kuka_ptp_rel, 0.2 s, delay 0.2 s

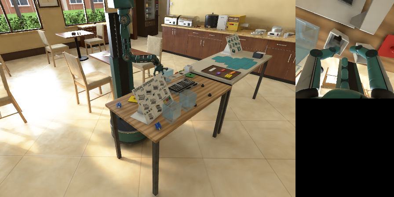R joints -47 -7 101 28 -65 133, 255 259 843, 0 0 -100, -1 -100 0, 32, tips 0 -24 152, 21 12 153, -21 12 153. Torso joints 798. Base. Camera 1655 -775 1613, -73 46 -51, 54 84 -2

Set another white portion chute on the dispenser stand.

PTP_REL {A1 -0.14, A2 0.05, A3 -2.62, A4 0.31, A5 2.56, A6 -0.77}
GRIP(21.1)
SET_thumb({thumb_x 0.0, thumb_y 3.0, thumb_z 0.0})
SET_index({index_x -2.0, index_y -1.0, index_z 0.0})
SET_middle({middle_x 2.0, middle_y -1.0, middle_z 0.0})
